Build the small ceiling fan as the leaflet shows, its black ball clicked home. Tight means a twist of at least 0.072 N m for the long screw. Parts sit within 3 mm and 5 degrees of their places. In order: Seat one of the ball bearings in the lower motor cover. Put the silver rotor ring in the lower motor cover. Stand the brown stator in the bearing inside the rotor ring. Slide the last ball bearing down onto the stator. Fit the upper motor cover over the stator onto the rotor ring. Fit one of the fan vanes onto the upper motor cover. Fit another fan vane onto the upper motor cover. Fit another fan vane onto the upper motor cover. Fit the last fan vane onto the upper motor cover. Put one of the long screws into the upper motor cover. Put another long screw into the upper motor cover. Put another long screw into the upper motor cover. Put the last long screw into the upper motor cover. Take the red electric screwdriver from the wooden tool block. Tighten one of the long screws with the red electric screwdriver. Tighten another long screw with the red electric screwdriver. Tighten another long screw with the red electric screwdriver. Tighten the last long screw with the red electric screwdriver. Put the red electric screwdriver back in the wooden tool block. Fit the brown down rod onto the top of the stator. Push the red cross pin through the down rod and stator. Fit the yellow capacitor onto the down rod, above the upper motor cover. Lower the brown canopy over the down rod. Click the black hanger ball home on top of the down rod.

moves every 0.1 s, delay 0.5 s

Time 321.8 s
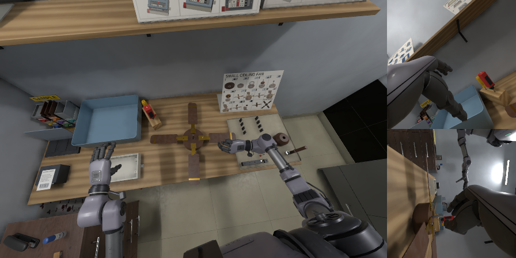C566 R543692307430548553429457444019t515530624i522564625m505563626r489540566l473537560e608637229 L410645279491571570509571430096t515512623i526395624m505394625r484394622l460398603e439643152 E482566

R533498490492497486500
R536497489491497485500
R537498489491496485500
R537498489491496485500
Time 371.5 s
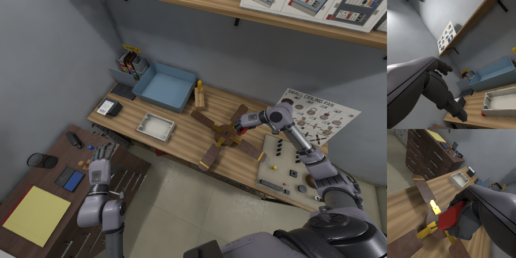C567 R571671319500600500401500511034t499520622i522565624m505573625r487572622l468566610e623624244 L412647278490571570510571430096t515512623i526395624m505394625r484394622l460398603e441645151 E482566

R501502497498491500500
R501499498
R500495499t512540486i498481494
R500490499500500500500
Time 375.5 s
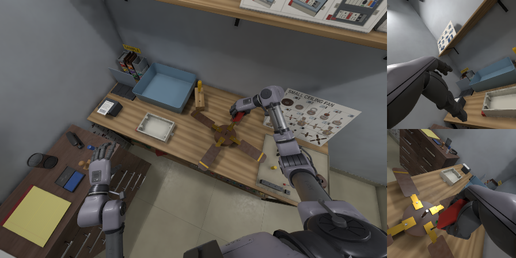C566 R567668347500600498401500512035t506521623i522569625m505574625r487571622l468566610e599630269 L411646283490571570510571430096t515512623i526395624m505394625r484394622l460398603e441644156 E482566

R500514494
hold
hold
R500514495
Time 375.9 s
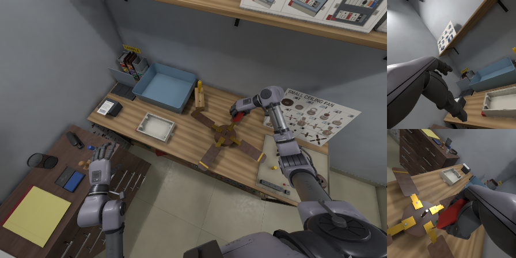C566 R567669348499600499401500512035t506521623i522569625m505574625r487571622l468566610e599630269 L411646283490571570510571430096t515512623i526395624m505394625r484394622l460398603e441644156 E482566

hold
hold
hold
R500514494
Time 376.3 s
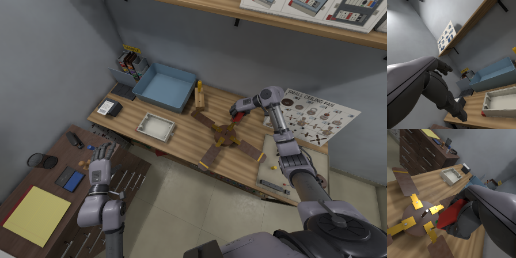C566 R567669347499600499401500512035t506521623i522569625m505574625r487571622l468566610e599630269 L411646283490571570510571430096t515512623i526395624m505394625r484394622l460398603e441644155 E482566

hold
hold
R501514495
hold
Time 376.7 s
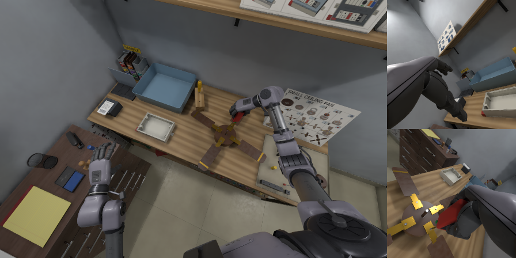C566 R567669348499600499401500512035t506521623i522569625m505574625r487571622l468566610e599630269 L411646283490571570510571430096t515512623i526395624m505394625r484394622l460398603e441644156 E482566

R500514495
hold
hold
R500511496498497500500
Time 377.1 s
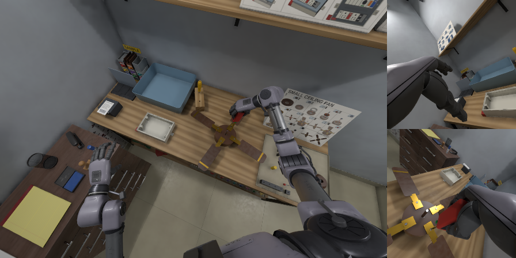C566 R567669347500600499401500512035t506521623i522569625m505574625r487571622l468566610e599630269 L411646283490571570510571430096t515512623i526395624m505394625r484394622l460398603e441644156 E482566

R500509496498492500500
R500506496498491500500
R500504495498491500500
R500500496499495500500
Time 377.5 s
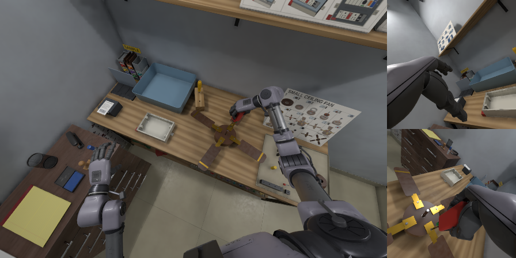C566 R567670347499600499401499511033t497520621i522564624m505573625r487572622l468566610e599630269 L411646283490571570510571430096t515512623i526395624m505394625r484394622l460398603e441644156 E482566

R500496498
R500492499499500500500t513540487r500495499
R499488501
R499488503t511539487i498480493r501494498
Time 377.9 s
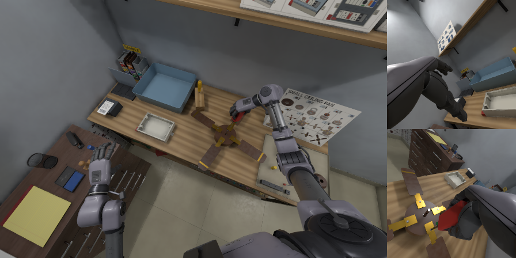C566 R565669344499600498400499501035t501520622i522566624m505573625r487571622l468566610e595629268 L409646280491571570510571430096t515512623i526395624m505394625r484394622l460398603e438644153 E482566

R500490503
hold
Rt508538486i498478492m500484495
hold
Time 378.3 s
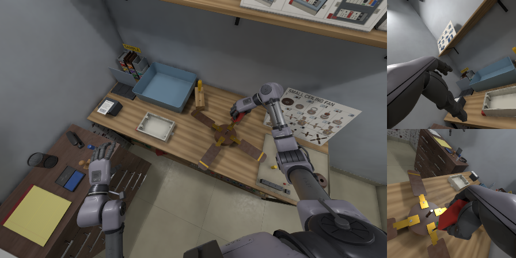C567 R566668343500600496400499496035t504521623i522568625m505574626r487571622l468566610e595629270 L409646280491571570510571430096t515512623i526395624m505394625r484394622l460398603e438644153 E482566

hold
R498494503500503500500
R495490505500507500500t509538487i498479493
R491490509500511500500
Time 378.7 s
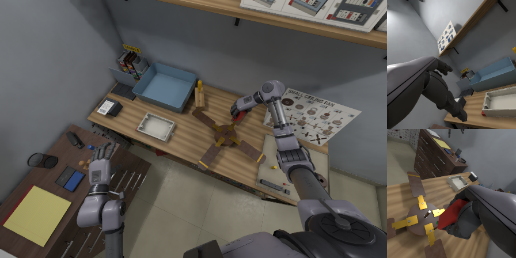C567 R565665343499600497400499496035t505521623i522569625m505574626r487571622l468566610e595628270 L409646280491571570510571430096t515512623i526395624m505394625r484394622l460398603e438644153 E482566

R488494511500515500500
R486496512501518500500
R486497512501518500500
R486496513500518500500t509538487
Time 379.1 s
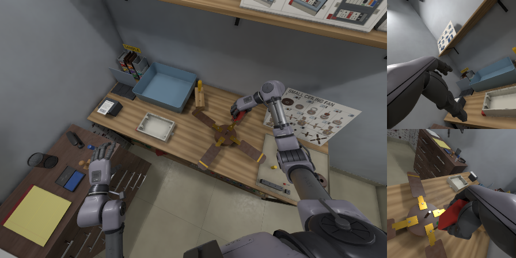C567 R565665344499600496400499498035t503522623i522568625m505574626r487572622l468566610e595628270 L409646280491571570510571430096t515512623i526395624m505394625r484394622l460398603e438644153 E482566

R485496513500518500500
R486496513500519500500
R486496512501518500500
R486496513501518500500
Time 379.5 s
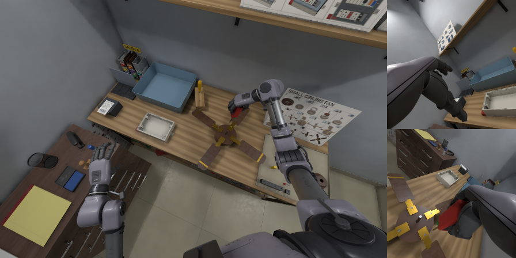C567 R560662348499600497402499519034t501522622i522568625m505574626r487572622l468566610e593629270 L409646280491571570510571430096t515512623i526395624m505394625r484394622l460398603e438644153 E482566

R486496513500518500500
R487496512500517500500
R487496512501516500500
R489496510501513500500
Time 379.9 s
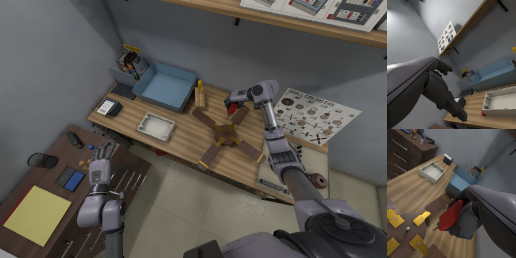C567 R554661353498600496411500545034t499522622i522567625m505574626r487572622l468566610e588632269 L409646280490571570510571430096t515512623i526395624m505394625r484394622l460398603e438644153 E482566

R492497506500509500500
R496498503500505499500t513537488i499482493r501493499
hold
hold
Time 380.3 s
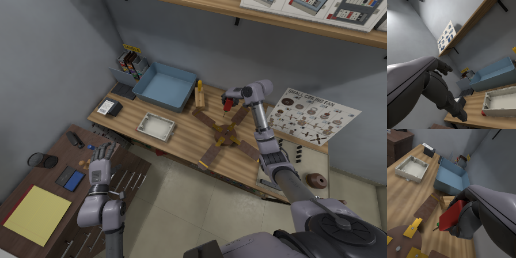C567 R548660359497600497426499567034t498522622i522567625m505574626r487572622l468566610e579635270 L409646280490571570510571430096t515512623i526395624m505394625r484394622l460398603e438644153 E482566

B501500500
B509503500
R500499501 B524507500
B538511500
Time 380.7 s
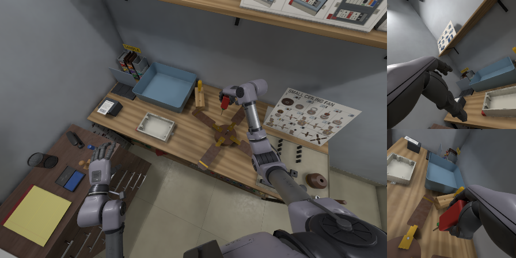C567 R545659362496600498436499577034t499522622i522567625m505574626r487572622l468566610e573636270 L409646280490571570510571430096t515512623i526395624m505394625r484394622l460398603e438644153 E482566

B547514500
B548514500
B542512500
B530509500
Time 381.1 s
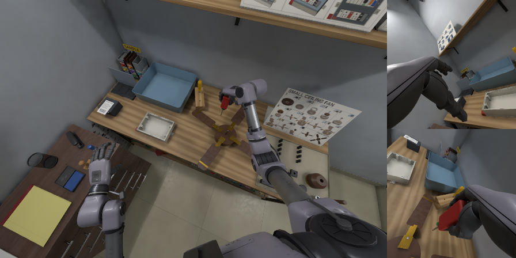C567 R545659362497600498436500577034t500522622i522567625m505574626r487572622l468566610e572636271 L409646280491571570510571430096t515512623i526395624m505394625r484394622l460398603e438644154 E482566

B514504500
hold
hold
hold
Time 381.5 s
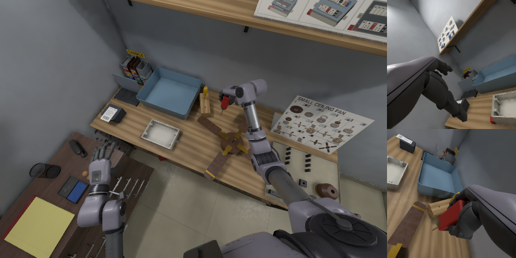C566 R544660368497600498437499577034t500522622i522567625m505574626r487572622l468566610e572638275 L409647286491571570509571430096t515512623i526395624m505394625r484394622l460398603e438645159 E482566

hold
hold
hold
R497499503500504500500
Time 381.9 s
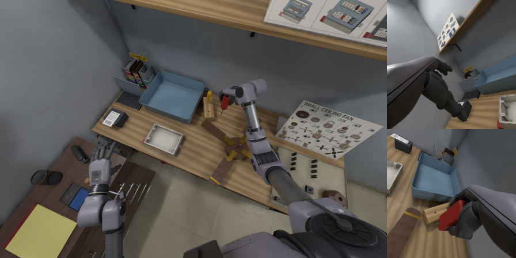C566 R549660363497600498437500578034t500522622i522567625m505574626r487572622l468566610e576637271 L412647282491571570509571430096t515512623i526395624m505394625r484394622l460398603e441645155 E482566

R493499506500509500500
R489499509500513500500
R488499511500516500500
R487499512500518500500
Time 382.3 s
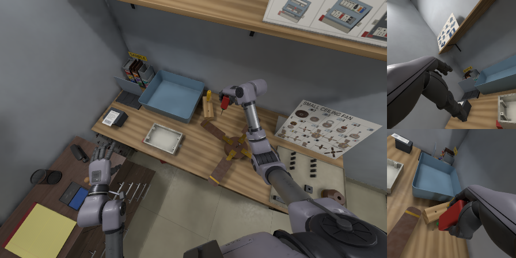C567 R546658364497600498436500576034t500522622i522567625m505574626r487572622l468566610e575636272 L411645280490571570510571430096t515512623i526395624m505394625r484394622l460398603e442644154 E482566

R487499512500518499500
R486499512501518499500
R486499512501519500500
R486499512500519500500
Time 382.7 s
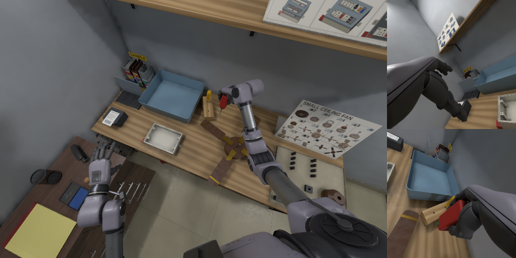C567 R544659366496600498445500583034t500522622i522567625m505574626r487572622l468566610e570636272 L411645280490571570510571430096t515512623i526395624m505394625r484394622l460398603e442644154 E482566

R486498513500518499500
R485499513500518499500
R486501512501519500500
R487505512501518500500
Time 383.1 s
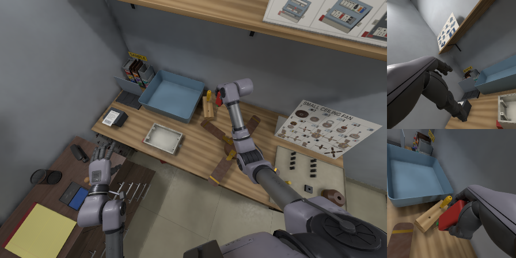C567 R538659371496600499469500595034t500522622i522567625m505574626r487572622l468566610e558636273 L411645281490571570510571430096t515512623i526395624m505394625r484394622l460398603e442644154 E482566

R487509511500517500500
R490514508500512499500
R495517505501506499500
R499512501501503500500
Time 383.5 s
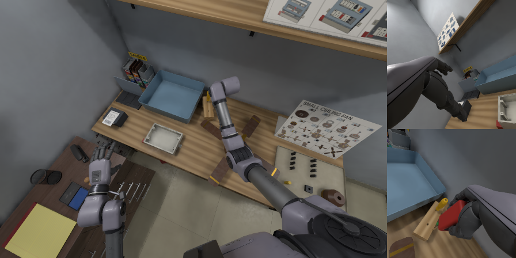C567 R532659376496600500496500600034t500522622i522567625m505574626r487572622l468566610e547633276 L411645281490571570510571430096t515512623i526395624m505394625r484394622l460398603e442644154 E482566

R499503500500501500500
hold
hold
R501499500
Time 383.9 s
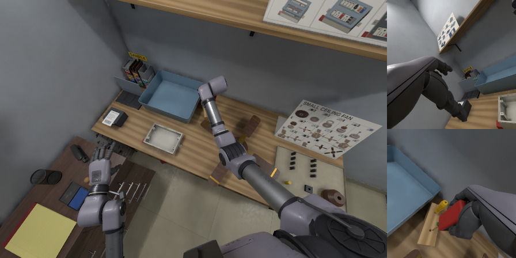C567 R527663381496600501520500598034t500522622i522567625m505574626r487572622l468566610e539629278 L411645281490571570510571430096t515512623i526395624m505394625r484394622l460398603e442644154 E482566

hold
R501499500
hold
R501499500
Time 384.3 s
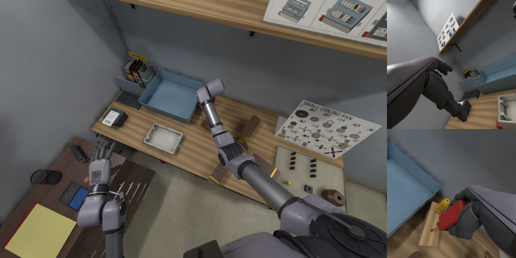C567 R526666381496600501522500597034t500522622i522567625m505574626r487572622l468566610e539628278 L411645281490571570510571430096t515512623i526395624m505394625r484394622l460398603e442644154 E482566

hold
hold
hold
Ri499481493m500483494r501493498
R500499500500501500500
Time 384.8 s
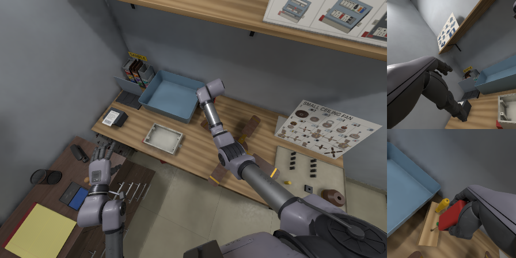C567 R527666381496600501522500598034t500522622i522567625m505574626r487572622l468566610e539629277 L411645280490571570510571430096t515512623i526395624m505394625r484394622l460398603e442644154 E482566

R499499501500502500500
R499500501500502500500
R499500501500502500500
hold
R500499501500501500500
R500499501500502499500
R500500501500502499500
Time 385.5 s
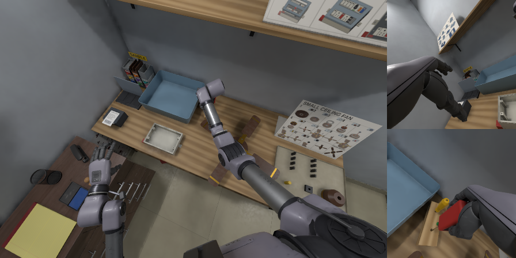C567 R527666381496600501524500597034t500521622i522567625m505574626r487572622l468566610e539629277 L411645280490571570510571430096t515512623i526395624m505394625r484394622l460398603e442644154 E482566

R499500500500502500500
R500499501500502500500
R500499501
R499500501500501500500
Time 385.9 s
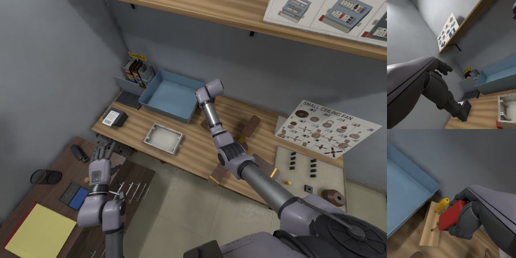C567 R526667381496600501526500597034t500521622i522567625m505574626r487572622l468566610e539628278 L411645280490571570510571430096t515512623i526395624m505394625r484394622l460398603e442644154 E482566

R499500500500502500500
R500501501
R500502501
R501503501
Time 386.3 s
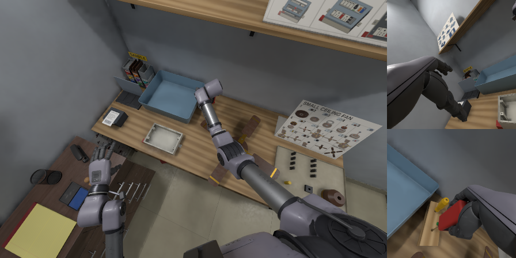C567 R526667381496600501529500596034t500521622i522567625m505574626r487572622l468566610e538628278 L411645280490571570510571430096t515512623i526395624m505394625r484394622l460398603e442644154 E482566

R500504500
R500504500
R500504500
R500503500
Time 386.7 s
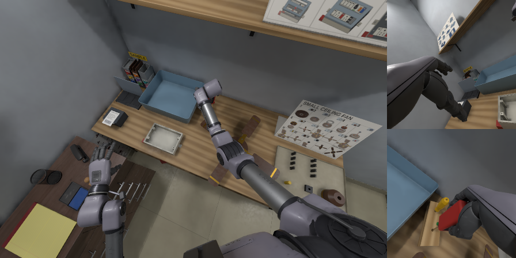C567 R526668381496600501531500595034t500521622i522567625m505574626r487572622l468566610e537627278 L411645280490571570510571430096t515512623i526395624m505394625r484394622l460398603e442644154 E482566

hold
hold
hold
hold
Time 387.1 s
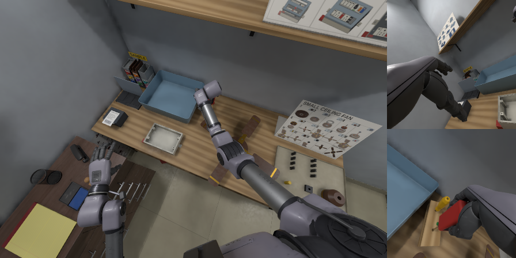C567 R526670381496600501531500595034t500521622i522567625m505574626r487572622l468566610e538628278 L411645280490571570510571430096t515512623i526395624m505394625r484394622l460398603e442644154 E482566

hold
R499498501
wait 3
R500510500500501500500
R500520500
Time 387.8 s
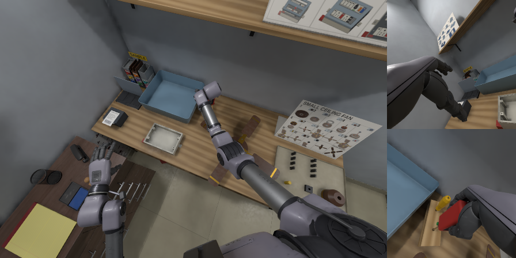C567 R526671381496600501531500595034t500521622i522567625m505574626r487572622l468566610e538628278 L411645281490571570510571430096t515512623i526395624m505394625r484394622l460398603e442644154 E482566

R501527499500501501500
R501525500500501501500
R501520500
R500513500
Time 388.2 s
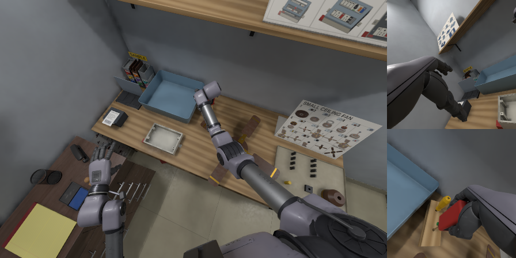C567 R526671382496600501531500595034t500521622i522567625m505574626r487572622l468566610e538628278 L411645281490571570510571430096t515512623i526395624m505394625r484394622l460398603e442644154 E482566

R499506500
hold
hold
R500499500
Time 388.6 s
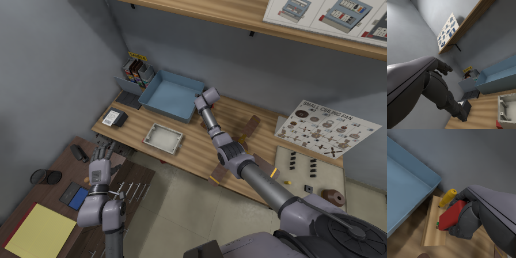C567 R526682381496600501532500595034t500521622i522567625m505574625r487572622l468566610e538628278 L411645281490571570510571430096t515512623i526395624m505394625r484394622l460398603e442644154 E482566

R500500500t508529493i499485495m500487496r501495499
Rt503510499i500495499m500495499r500498500
Rt500499500i500501500m500501500r500501500
Rl500501500
Ri500501500m500501500r500501500l500502500
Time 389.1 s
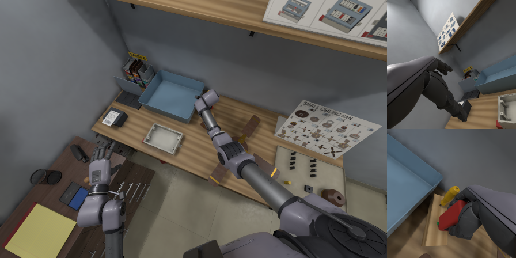C567 R526685381496600501532500595034t500521622i522567625m505574625r487572622l468566610e538628278 L411645281490571570510571430096t515512623i526395624m505394625r484394622l460398603e442644154 E482566

Rt501500500i500501500m500501500r500502500
Rt500498500i500503500m500503500r500504500l499504500
Rt505493501i501508500m500506500r499508500l498508500
Rt510492501i501512500m500510499r499509499l497512500
Rt512493501r499508499l497512500
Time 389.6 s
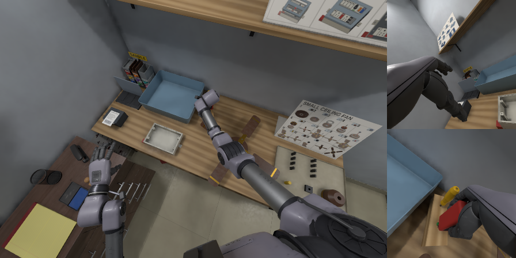C567 R526685381496600501532500595038t499519622i522568625m505575626r487573622l468566610e538627278 L411645281490571570510571430096t515512623i526395624m505394625r484394622l460398603e442644154 E482566

Rt509497501m500504500r500503500
Rt506500501m500499500
Rm500497500r500499500
Rm500497500
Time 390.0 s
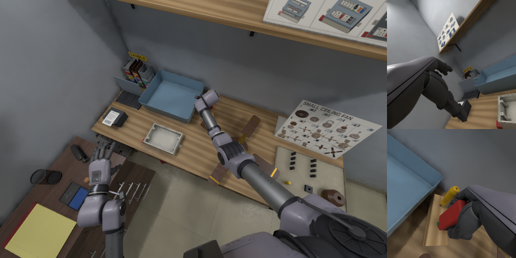C567 R526685381496600501532500595047t502515623i523574625m505580626r486579622l466573610e538627278 L411645281490571570510571430096t515512623i526395624m505394625r484394622l460398603e442644154 E482566

Rm500498500
Rt501500500
Rm500499500
R500498500
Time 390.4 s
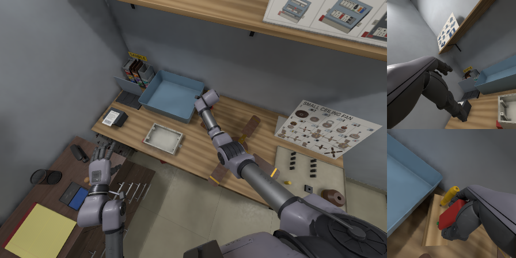C567 R526685381496600501532500595058t513511624i524582625m505585625r486583622l464583610e538627278 L411645281490571570510571430096t515512623i526395624m505394625r484394622l460398603e442644154 E482566

R501488500
R501476500
R502466500
R504461499500499500500
R512467495500493501500
R521479490500487502500
